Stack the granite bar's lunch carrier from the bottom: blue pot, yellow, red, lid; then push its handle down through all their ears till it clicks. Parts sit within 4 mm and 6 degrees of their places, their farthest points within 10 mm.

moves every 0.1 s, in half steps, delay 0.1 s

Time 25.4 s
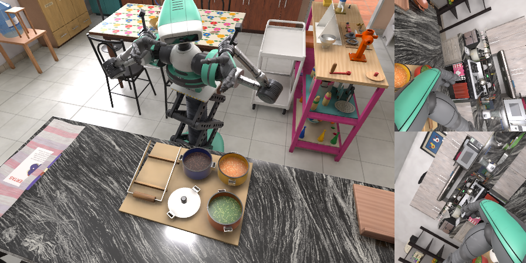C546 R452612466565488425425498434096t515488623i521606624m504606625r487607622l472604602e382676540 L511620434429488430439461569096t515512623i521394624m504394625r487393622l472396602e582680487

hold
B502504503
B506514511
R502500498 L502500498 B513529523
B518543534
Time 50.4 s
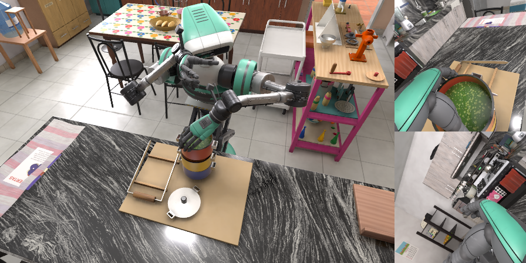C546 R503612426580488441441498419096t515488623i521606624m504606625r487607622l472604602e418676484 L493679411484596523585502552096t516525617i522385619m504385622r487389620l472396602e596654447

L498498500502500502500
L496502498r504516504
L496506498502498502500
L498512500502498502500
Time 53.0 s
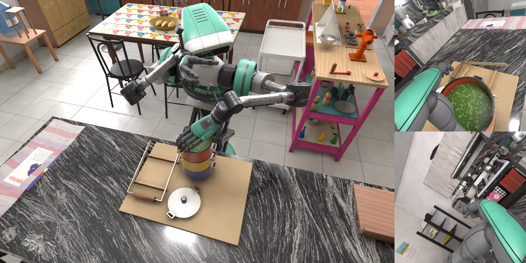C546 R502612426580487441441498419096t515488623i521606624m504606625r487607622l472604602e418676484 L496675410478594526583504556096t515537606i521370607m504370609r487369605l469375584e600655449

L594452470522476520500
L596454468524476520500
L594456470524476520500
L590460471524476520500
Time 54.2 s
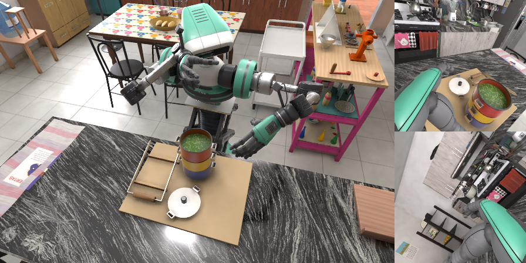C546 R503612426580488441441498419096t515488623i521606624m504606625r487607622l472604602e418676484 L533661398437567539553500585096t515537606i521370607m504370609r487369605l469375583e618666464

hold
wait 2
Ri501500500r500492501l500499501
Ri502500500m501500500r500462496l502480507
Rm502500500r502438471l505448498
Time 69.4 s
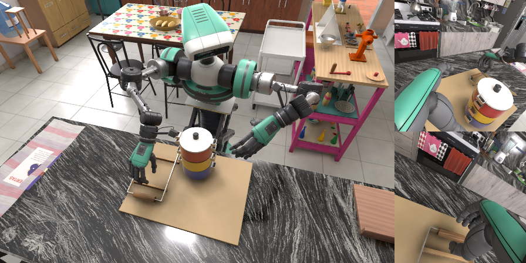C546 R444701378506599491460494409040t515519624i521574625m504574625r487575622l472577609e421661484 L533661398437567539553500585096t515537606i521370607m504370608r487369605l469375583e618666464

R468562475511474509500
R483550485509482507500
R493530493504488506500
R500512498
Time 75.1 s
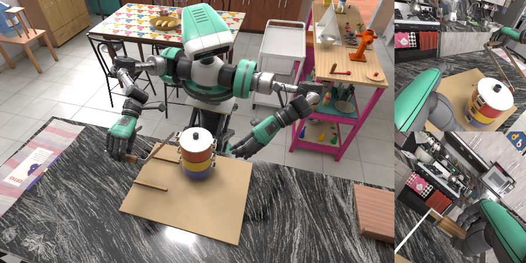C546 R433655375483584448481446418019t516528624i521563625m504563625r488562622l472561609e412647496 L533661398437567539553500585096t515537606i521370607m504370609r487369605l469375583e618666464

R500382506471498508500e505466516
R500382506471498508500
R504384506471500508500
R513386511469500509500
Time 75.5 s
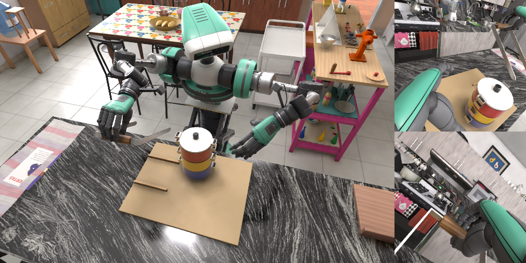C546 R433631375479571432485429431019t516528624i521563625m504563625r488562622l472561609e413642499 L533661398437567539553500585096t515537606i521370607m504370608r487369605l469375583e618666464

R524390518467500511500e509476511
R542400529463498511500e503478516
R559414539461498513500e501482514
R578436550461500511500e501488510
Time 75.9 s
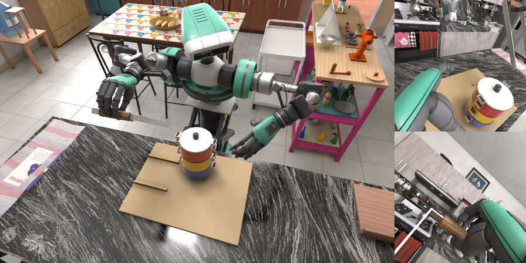C546 R441611380475550417492413451019t516528624i521563625m504562625r488562622l472561609e414638501 L533662398437567539553500585096t515537606i521370607m504370609r487369605l469375583e618666464

R589456557463500511500e500492506
R597478560467500511500e504496500
R599488562471500510500e510496495
R601498562471500508500e517494491
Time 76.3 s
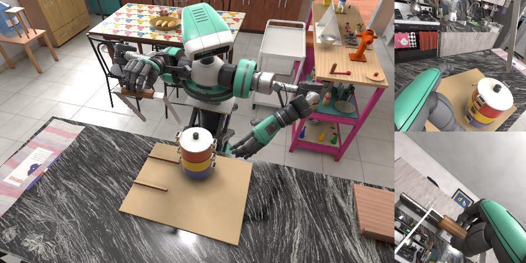C546 R459603391472526408499404473019t516528624i521563625m504562625r488562622l472561609e415636502 L533662398437567539553500585096t515537606i521370607m504370608r487369605l469375583e618666464

R603498560471498508500e525492486
R603502560471498508500e533490481
R601506560471500510500e540490479
R597512558471502510500e544492476
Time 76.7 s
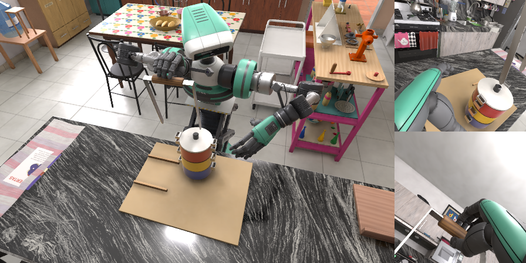C546 R480602403473505404505400494019t516528624i521563625m504563625r488562622l472561609e421634499 L533661398437567539553500585096t515537606i521370607m504370608r487369605l469375583e618666464

R586520551471500508500e546496474
R559528535476500506500
R532532518484500505500
R508524505492502503500
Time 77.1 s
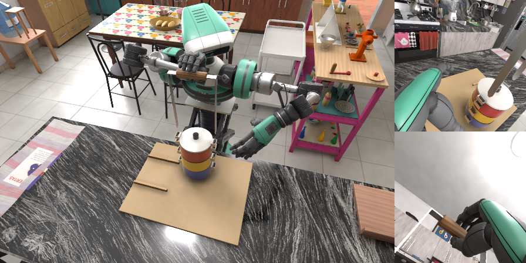C546 R493606411473487404510401511019t516528624i521563625m504563625r488562622l472561609e427635494 L533661398437567539553500585096t515537606i521370607m504370608r487369605l469375583e618666464

hold
hold
hold
hold
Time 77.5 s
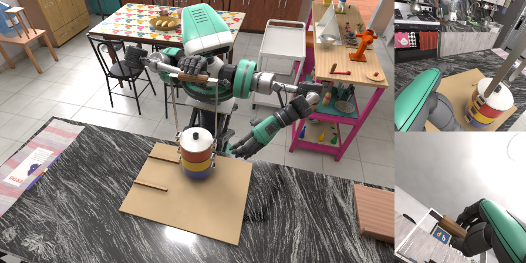C546 R493608411473486405511401512019t516528624i521563625m504563625r488562622l472561609e428635494 L533661398437567539553500585096t515537606i521370607m504370608r487369605l469375583e618666464

R500504498500502500500
R498510498500504502500
R498512498500504502500
R498510500t500522493m500497500r500497499
R500506500498502500500
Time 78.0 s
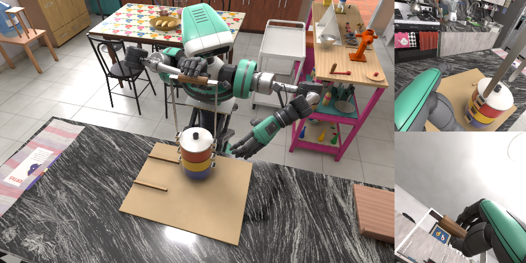C546 R493610411471485405512401512019t516528624i521563625m504563625r488562622l472561609e428636493 L533662398437567539553500585096t515537606i521370607m504370608r487369605l469375583e618666464

hold
hold
hold
R500500502500502500500
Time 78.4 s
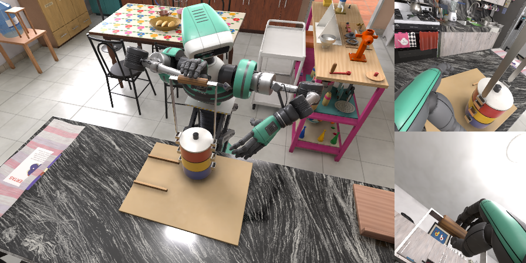C546 R493610410470485406512401512019t516528624i521563625m504563626r488561622l472561609e429636492 L533662398437567539553500585096t515537606i521370607m504370608r487369605l469375583e618666464

hold
R502500502498502498500
R500498500
hold
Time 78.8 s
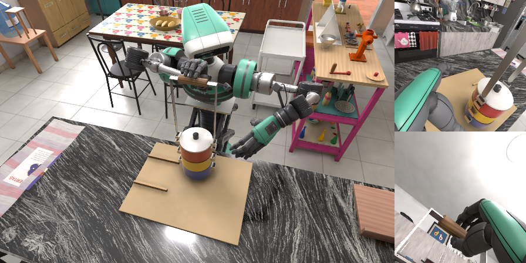C546 R493611411469484406511401513019t516528624i521563625m504563626r488561622l472561609e429636492 L533661398437567539553500585096t515537606i521370607m504370608r487369605l469375583e618666464

hold
R500498502
hold
hold
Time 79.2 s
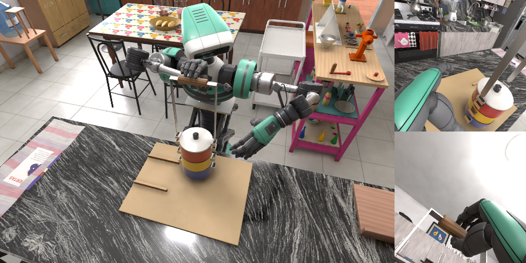C546 R493610411469484406511401513019t516528624i521563625m504563626r488561622l472561609e429636492 L533661398437567539553500585096t515537606i521370607m504370608r487369605l469375583e618666464

R500508502m500496498r500498499
R500516502502498500500
R498524502e496502500
R498526502500498500500
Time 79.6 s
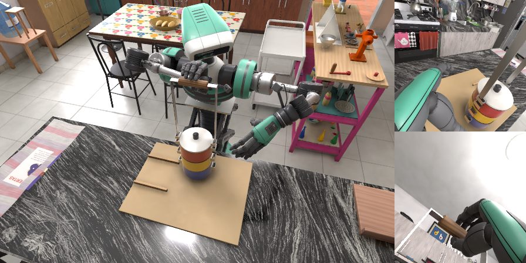C546 R493614411470485406511401512019t516528624i521563625m504562625r487561621l472561609e429637492 L533662398437567539553500585096t515537606i521370607m504370609r487369605l469375583e618666464

R500536502
R500548502
R500556500e501520486
R500558500e503516488
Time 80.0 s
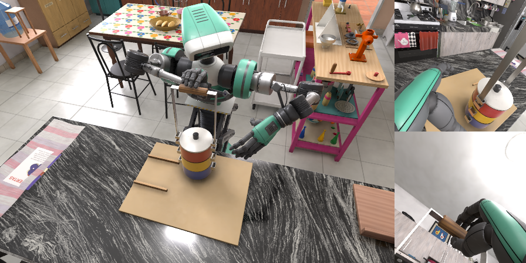C546 R493623411470485406511401513019t515528624i521563625m504562625r487561621l472561609e428640490 L533662398437567539553500585096t515537606i521370607m504370609r487369605l469375583e618666464

R500558500e505516488
R500560502
R500560502e500536480
R500560500e496550476
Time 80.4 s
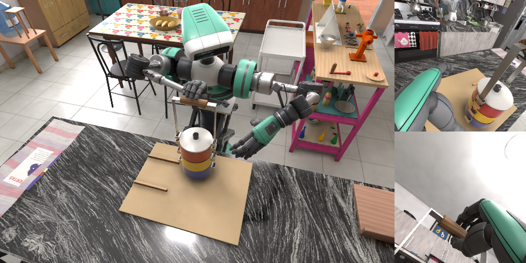C546 R493635411470485406511401513019t515528624i521563625m504562625r487562621l472561609e429645487 L533661398437567539553500585096t515537606i521370607m504370609r487369605l469375583e618666464

R500558500e492558477
R500558500e490560479 Le500500500
R500552500e491560483
R498544498e493554487
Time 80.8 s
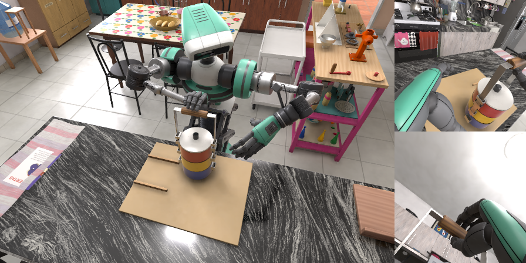C546 R493647411470485406511401513019t515528624i521563625m504562625r487562621l472561609e427657482 L533662398437567539553500585096t515537606i521370607m504370608r487369605l469375583e618666464

R498534498e495544490
R498528500e496534494
R500526500e494530496
R500522500e496530496
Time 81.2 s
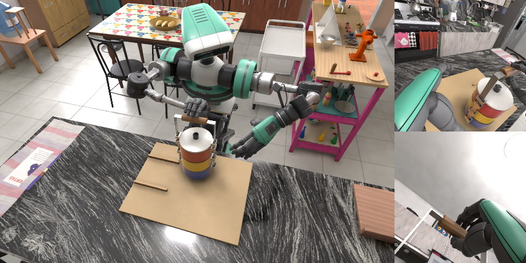C546 R493653411470485406511401513019t515528624i521563625m504562625r487562621l472561609e426665481 L533661398437567539553500585096t515537606i521370607m504370608r487369605l469375583e618666464

R500514498
hold
hold
hold
R500512498t501524491i499484495m500493497
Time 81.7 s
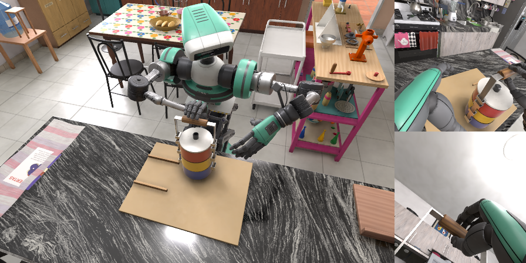C546 R493655411470484406511402513019t515530624i521565625m504564626r487563622l472561609e426667480 L533661398437567539553500585096t515537606i521370607m504370608r487369605l469375583e618666464

R500520496t503534484i499478492m500489496r501495499e498522498
R500526494t503535483i499477491r501494498e496532498
R497530492t503533484i498475491m501487495e496534498
R497532492t504533484i498476491r501493498l501497499e498530498
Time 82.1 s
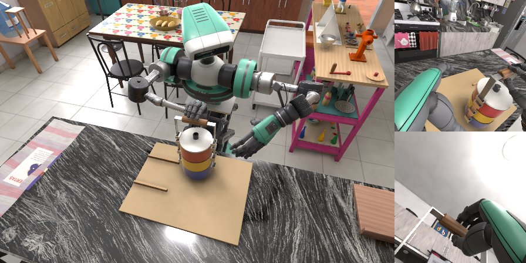C546 R493656411470483406511402515018t516534623i522567626m504566627r487566622l472561609e426671480 L533661398437567539553500585096t515537606i521370607m504370608r487369605l469375583e618666464

R497532490e494530500
hold
Rr500492497l501497499
hold
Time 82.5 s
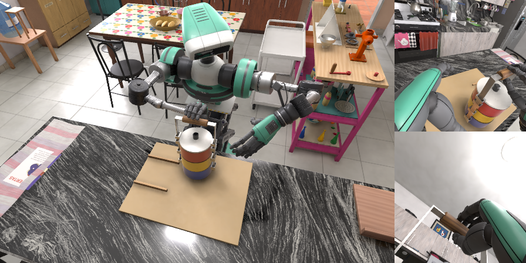C546 R493656411470482406512402515018t516536623i522570626m504569627r488568623l472562609e425674480 L534661399437567539553500585096t515537606i521370607m504370609r487369605l469375583e618666464

hold
Rt503529485r501493498l500497499
R497520490t503525488i498475492m500484494r501494498e498514500
R498508494t502521490i498476493m500485495l500498500e494522502
R500496498t502519491i499478493m500486495r500495499e492522503
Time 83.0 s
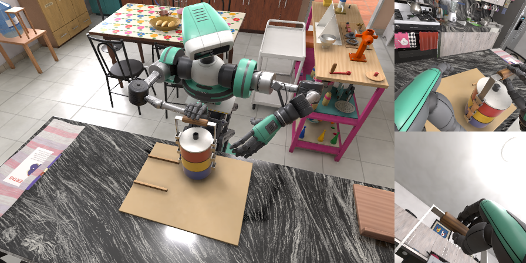C546 R493656411470482406512402515018t516536623i521570626m504569627r488569622l472562609e425675480 L533661399437567539553500585096t515537606i521370607m504370609r487369605l469375583e618666464

R500486502t502518492i500480494m500487496r500496499
R500482504t502519493i500483496m500490497
R500482504t502520493i500486497m500493498r500499500l500499500
R498484502t502522492i499490497m501496498r500498500
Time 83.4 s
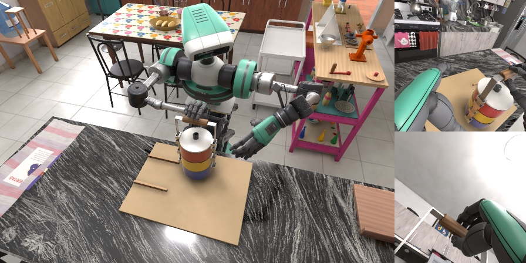C546 R494655411470485406512401512019t516529624i521563625m504563625r488565621l472560609e424676481 L533662398437567539553500585096t515537606i521370607m504370608r487369605l469375583e618666464

R498488502t502523492m501498499l500499500
hold
Ri500494498m500499500r500498500
Rt502524492
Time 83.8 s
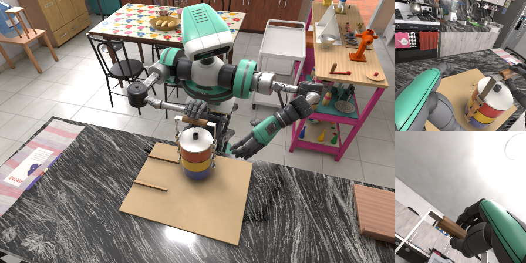C546 R493654411470485406511401512020t516527625i521561625m504562625r488563621l472559609e424676481 L533661397437567539553500585096t515537606i521370607m504370609r487369605l469375583e618666464

Rt501519495i500495499r500499500
R500498504t500507499i500498500m500500499r500501500
R500502504t500500499i500501500m500501500r500502500l500501500
R500504502t500500499i500502500m500502500r500503500l500502500
Rt500500499i500503500m500503501r500503500l500503500
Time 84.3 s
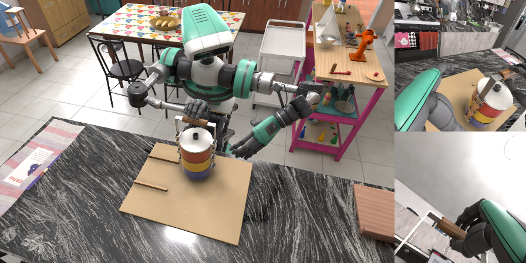C546 R493654411470484406511401513023t516523625i521562625m504562625r488563621l472560609e424676481 L533661398437567539553500585096t515537606i521370607m504370608r487369605l469375583e618666464

Rt499500500i500503500m500503500r500503500l500503500
R500504504t500497500i500506500m500507500r500506500l500507500
R505504518t499492500i500511500m500512500r500511500l501513500
R509506533t500488500i500516501m500516501r500515500l500516500
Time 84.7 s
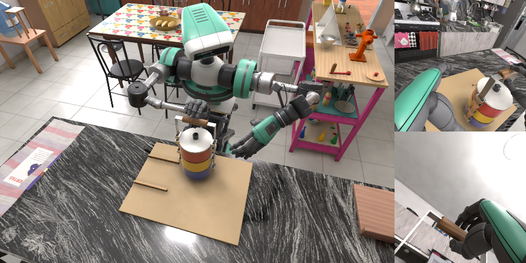C546 R493654412470484406511401513031t516522624i521567625m504568625r488569621l472566609e424676481 L533662398437567539553500585096t515537606i521370607m504370608r487369605l469375583e618666464

R508504552t500485500i500518500m500517500r500517500l499521500e494518502
R501502564t500487500i500515500m500515500r500514500l500515499e485540509
R480494576r500509500e466544521
R458486580500500500500i500504500l501504499
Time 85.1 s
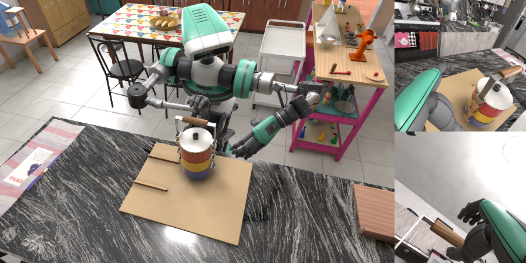C546 R495655422470485406511401512069t515505625i521588625m504589625r487589621l473588609e421683483 L533661398437567539553500585096t515537606i521370607m504370608r487369605l469375583e618666464

R448484578
R452486572e449508536
R462490555l499503499e462522531
R475492536e474520522
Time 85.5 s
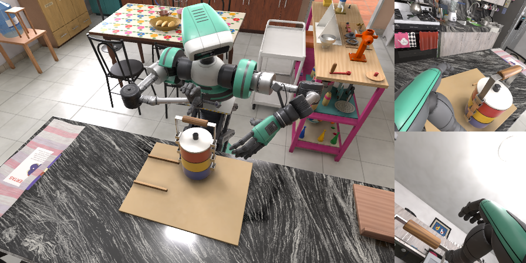C546 R485652438471485406511401512073t515503624i521590625m504591625r487591621l473591609e411685490 L533661398437567539553500585096t515537606i521370607m504370608r487369605l469375583e618666464

R487496517
hold
hold
hold
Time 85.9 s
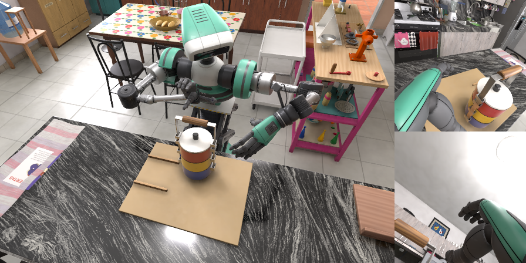C546 R483651441470485406511401512073t515503624i521590625m504591625r487591621l473592608e409686491 L533661398437567539553500585096t515537606i521370607m504370608r487369605l469375583e618666464

hold
hold
hold
hold
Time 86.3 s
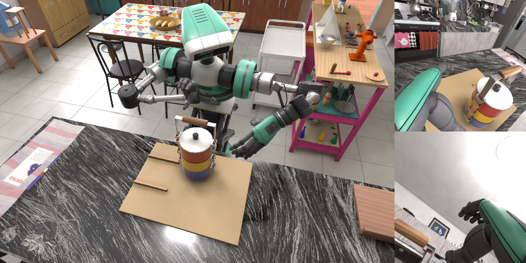C546 R483651441470485406511401513073t515503624i521590625m504591625r487591621l473592608e409686491 L533661398437567539553500585096t515537606i521370607m504370608r487369605l469375583e618666464

hold
hold
hold
hold
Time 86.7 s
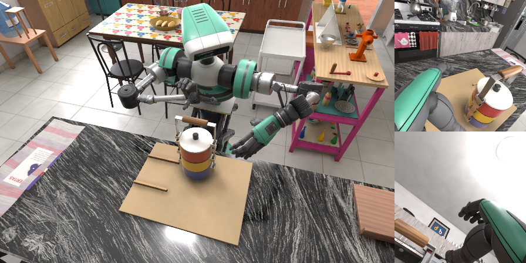C546 R483651441470485406511401513073t515503624i521590625m504591625r487591621l473592608e409686491 L533661398437567539553500585096t515537606i521370607m504370608r487369605l469375583e618666464

done
